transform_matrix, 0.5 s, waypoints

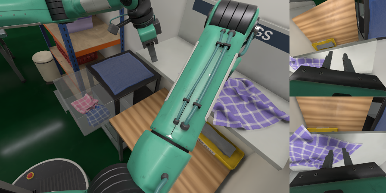R 812 -125 1269, 31 15 -94, -43 90 0, 28. L 711 44 1269, 35 -9 -93, 25 97 0, 32. Base. Camera 464 -350 1575, 34 56 -76, 90 -42 9
right matrix: -0.849 -0.426 0.313 0.812 -0.398 0.905 0.150 -0.125 -0.347 0.002 -0.938 1.269; gripper: 0.028
left matrix: -0.901 0.254 0.352 0.711 0.237 0.967 -0.092 0.044 -0.364 0.000 -0.931 1.269; gripper: 0.032
base: 0.000 0.000 0.000

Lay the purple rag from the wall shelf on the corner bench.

right matrix: -0.849 -0.426 0.312 0.841 -0.398 0.905 0.150 -0.268 -0.346 0.003 -0.938 1.266; gripper: 0.031
left matrix: -0.895 0.288 0.340 0.796 0.270 0.958 -0.101 -0.044 -0.355 0.001 -0.935 1.263
